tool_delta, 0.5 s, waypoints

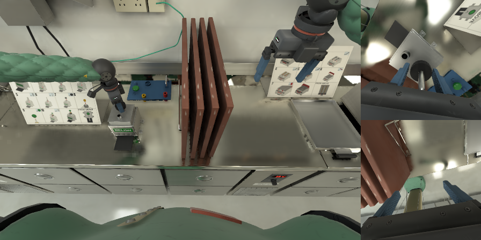R 280 304 365, 0 100 0, 100 0 -2, 110. L -298 611 520, 0 100 0, -45 0 89, 58. Base. Camera 1650, 0 82 58, 100 0 0

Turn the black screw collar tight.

R500500500500500500500 L499500500500500379500 B500500500
